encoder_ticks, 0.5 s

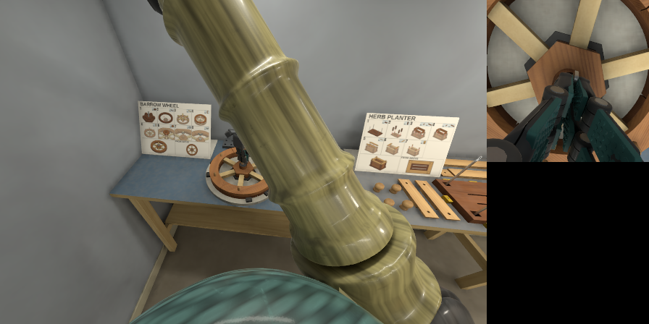R joints 137 -16 -21 111 44 -39 110, 691 -288 96, 0 0 -100, 46 -89 0, 3. Torso joints 650. Base. Head -24 43. Camera 126 -34 646, 67 -30 -68, -41 -91 0
3608,1864,1808,3315,2546,1607,3300,3,650,0,0,2048,1771,2536

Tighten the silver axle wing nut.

3607,1864,1808,3315,2546,1607,3300,34,650,0,0,2048,1772,2536
